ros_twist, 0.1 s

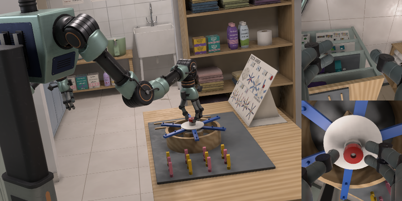R 536 -360 130, 0 0 -100, -16 -99 0, 37, tips 0 -27 145, 12 27 146, -12 26 146. L 417 279 175, 25 0 -97, 79 58 20, 54, tips 0 36 145, 12 -35 147, -12 -35 146. Base. Camera -959 -1310 789, 75 59 -30, 58 -80 -12

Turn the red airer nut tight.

right_twist: {linear: {x: -0.005, y: -0.009, z: 0.003}, angular: {x: 0.00, y: 0.00, z: 2.23}}
right_gripper: {position: 0.037}
right_thumb: {thumb_x: 0.000, thumb_y: 0.000, thumb_z: 0.000}
right_index: {index_x: 0.000, index_y: 0.000, index_z: 0.000}
right_middle: {middle_x: 0.000, middle_y: 0.000, middle_z: 0.000}
left_twist: {linear: {x: 0.000, y: 0.000, z: 0.000}, angular: {x: 0.00, y: 0.00, z: 0.00}}
left_gripper: {position: 0.055}
left_thumb: {thumb_x: 0.000, thumb_y: 0.000, thumb_z: 0.000}
left_index: {index_x: 0.000, index_y: 0.000, index_z: 0.000}
left_middle: {middle_x: 0.000, middle_y: 0.000, middle_z: 0.000}
cmd_vel: {linear: {x: 0.000, y: 0.000}, angular: {z: 0.00}}
